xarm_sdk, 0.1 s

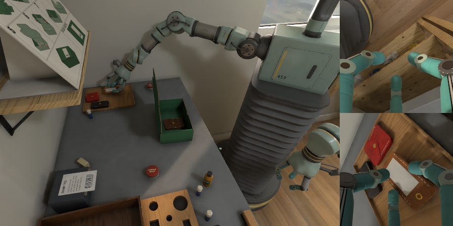R 290 -883 52, 54 -48 -70, -52 46 -72, 38, tips 0 -20 143, 29 11 146, -29 10 146. L 448 81 33, 5 -5 -100, 85 53 2, 39, tips 0 28 147, 24 -14 146, -24 -14 147. Base. Camera 977 -180 696, -67 -31 -67, -44 90 2
right.set_servo_cartesian([290.3, -883.4, 52.5, -134.1, -0.2, -131.4])
right.set_gripper_position(229)
right.move_thumb(0.0, -19.7, 143.1)
right.move_index(29.1, 11.0, 146.2)
right.move_middle(-28.7, 10.4, 146.2)
left.set_servo_cartesian([447.7, 80.8, 33.4, 178.9, 3.9, 122.2])
left.set_gripper_position(235)
left.move_thumb(0.0, 27.7, 146.9)
left.move_index(24.1, -13.8, 146.3)
left.move_middle(-23.7, -14.0, 146.7)
base.move(0.0, 0.0, 0.0)

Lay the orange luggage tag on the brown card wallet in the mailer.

right.set_servo_cartesian([290.8, -882.4, 62.7, -134.2, -0.2, -131.3])
right.set_gripper_position(140)
right.move_thumb(0.0, -20.7, 143.1)
right.move_index(13.3, 7.9, 141.5)
right.move_middle(-14.7, 8.4, 141.2)
left.set_servo_cartesian([447.7, 81.2, 33.3, 179.0, 4.0, 122.2])
left.set_gripper_position(239)
left.move_thumb(0.0, 27.9, 147.0)
left.move_index(24.4, -14.4, 146.5)
left.move_middle(-24.2, -13.9, 146.8)
base.move(-0.1, -0.1, 0.0)
